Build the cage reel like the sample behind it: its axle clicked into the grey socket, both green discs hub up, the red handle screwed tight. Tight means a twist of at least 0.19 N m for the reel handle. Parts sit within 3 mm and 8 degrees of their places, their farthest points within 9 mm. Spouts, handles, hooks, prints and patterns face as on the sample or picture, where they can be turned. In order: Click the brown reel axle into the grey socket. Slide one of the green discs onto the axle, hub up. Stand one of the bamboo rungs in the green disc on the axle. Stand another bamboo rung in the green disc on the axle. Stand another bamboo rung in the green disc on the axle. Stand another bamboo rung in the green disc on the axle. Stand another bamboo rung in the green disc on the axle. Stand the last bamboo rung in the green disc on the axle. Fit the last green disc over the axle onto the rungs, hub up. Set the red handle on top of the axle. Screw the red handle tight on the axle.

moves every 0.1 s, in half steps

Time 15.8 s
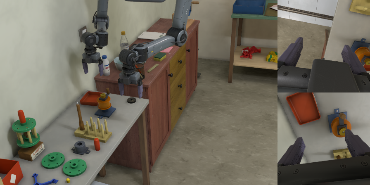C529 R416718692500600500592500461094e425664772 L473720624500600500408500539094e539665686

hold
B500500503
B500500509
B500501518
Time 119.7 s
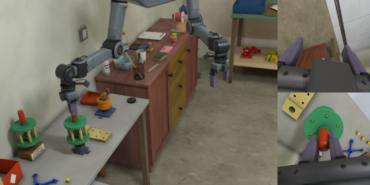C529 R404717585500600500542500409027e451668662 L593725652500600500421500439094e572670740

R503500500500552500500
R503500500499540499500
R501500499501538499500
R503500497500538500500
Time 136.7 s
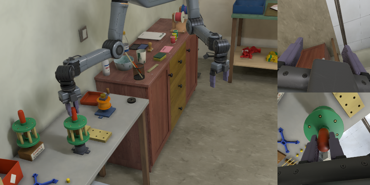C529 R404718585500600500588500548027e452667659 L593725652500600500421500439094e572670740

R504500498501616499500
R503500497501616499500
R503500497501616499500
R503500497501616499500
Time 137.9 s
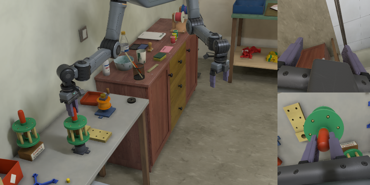C529 R404718585500600500445500416027e448666660 L593725652500600500421500439094e572670740

R503500497501616499500
R503500497501616499500
R504500498501616499500
R504500498501616499500
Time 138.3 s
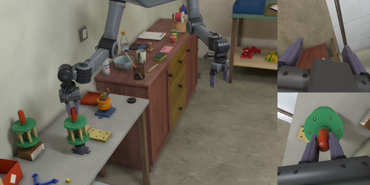C529 R404718585500600500401500489027e446664656 L593725652500600500421500439094e572670740

R504500498501618499500e494492486
R503500497501618499500e500496494
R504500498500618497500e500498494
R504500498500610497511e498498493
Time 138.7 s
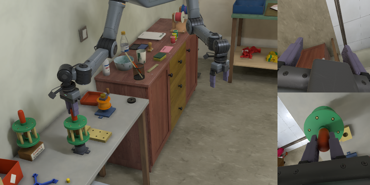C529 R404718585500600500428500569027e445663654 L593725652500600500421500439094e572670740

R503500497501570499500
R501500499500500500500
hold
R503500500
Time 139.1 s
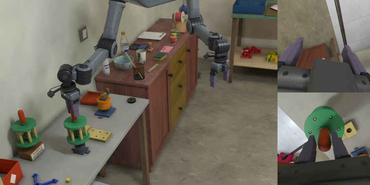C529 R404718585500600500434500575038e445663654 L593725652500600500421500439094e572670740

hold
hold
hold
hold
R500500500500492500500
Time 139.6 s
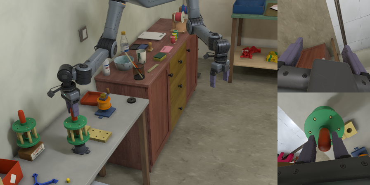C529 R404718585500600500434500575038e445663654 L593725652500600500421500439094e572670740

R500500500500450500500
R500500500500406500500
R499500501500388500500
R499500501500384500500
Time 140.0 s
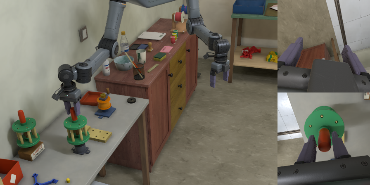C529 R404718585500600501403500525038e446665657 L593725652500600500421500439094e572670740

R500500500499384499500
R500500500499392499485
R500500500500434500500
hold
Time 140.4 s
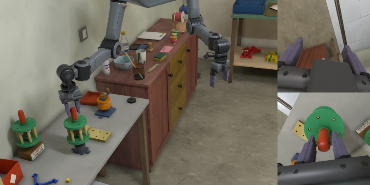C529 R404718585500600501411500454038e448667660 L593725652500600500421500439094e572670740

R501500499500498500500
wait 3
R500500500500500500495
hold
hold
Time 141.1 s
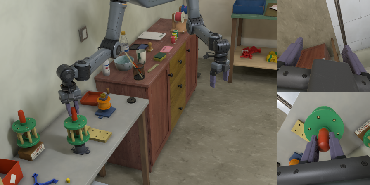C529 R404718585500600501412500453027e449667660 L593725652500600500421500439094e572670740

R500500500500520500500
R500500500500540500500
R500500500500548500500
R500500500500548500500
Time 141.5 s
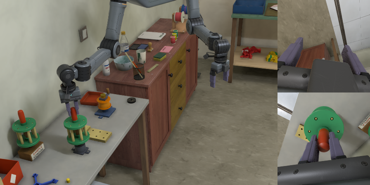C529 R404718585500600500405500469027e448666659 L593725652500600500421500439094e572670740

R500500500500548500500
R501500501500544500500
R501500501500528500500
R500500500500512500500
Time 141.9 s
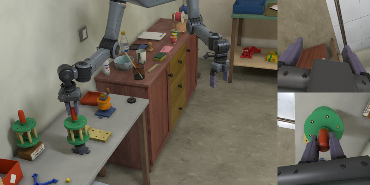C529 R404718585500600500400500502027e447666658 L593725652500600500421500439094e572670740

hold
hold
R501500501500524500500
R501500501500544500500
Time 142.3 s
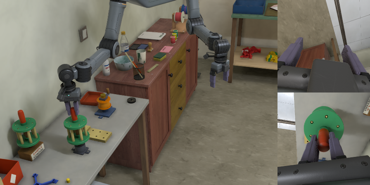C529 R404718585499600500400500509027e447665658 L593725652500600500421500439094e572670740

R501500499501534499500
R501500499
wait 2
R500500500500502500490
hold
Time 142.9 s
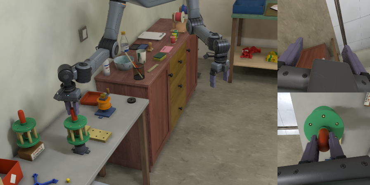C529 R404718585500600501403500523027e446665657 L593725652500600500421500439094e572670740

hold
hold
hold
hold
R501500499500514500500
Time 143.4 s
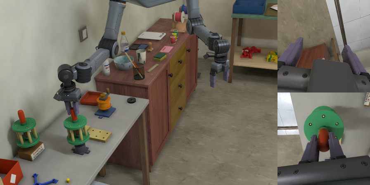C529 R404718585500600501403500523026e446665657 L593725652500600500421500439094e572670740

R501500499500536500500
R501500499500540500500
R503500500500524500500
hold
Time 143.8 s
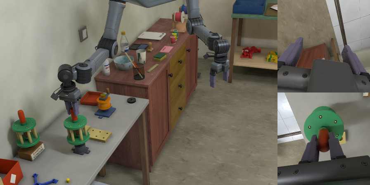C529 R404718585500600501409499542027e446664656 L593725652500600500421500439094e572670740

R501500501
hold
R503500500500504500530
hold
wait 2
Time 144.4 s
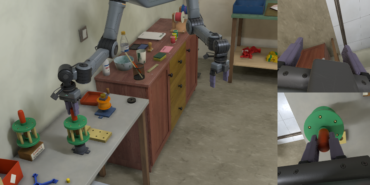C529 R404718585499600500410499543027e446664656 L593725652500600500421500439094e572670740

R500500500
hold
hold
hold
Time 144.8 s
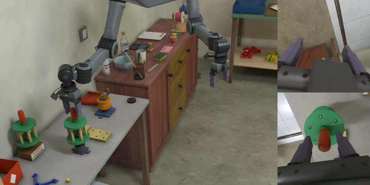C529 R404718585500600500410499544056e446664656 L593725652500600500421500439094e572670740

R500488500
R500468500
R503446508
R513430524e445498550
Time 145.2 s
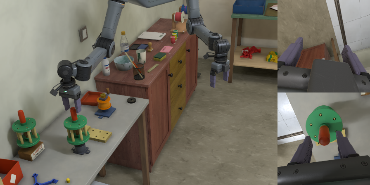C529 R404711586499600500410499544056e440663659 L593724651500600500421500439094e572670740

R521436533e460504556
R522456535e491512550
R518476525500500497500e512514534
hold
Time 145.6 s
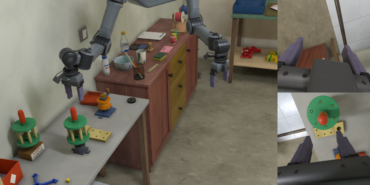C529 R409701592500600500410500544056e436665670 L593725652500600500421500439094e572670740

hold
hold
hold
hold
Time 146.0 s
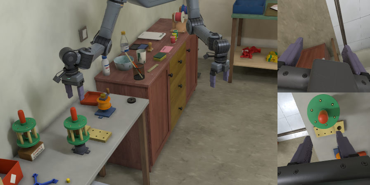C529 R409701592500600500410500544056e436665670 L593725652500600500421500439094e572670740

hold
hold
hold
hold
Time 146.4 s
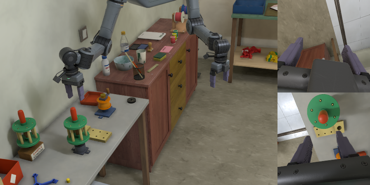C529 R409701592500600500410500544056e436665670 L593725652500600500421500439094e572670740

hold
hold
hold
hold
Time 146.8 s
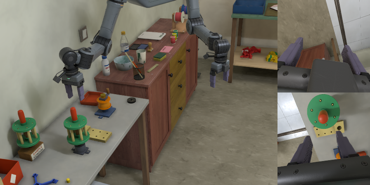C529 R409701592500600500410500544056e436665670 L593725652500600500421500439094e572670740

done
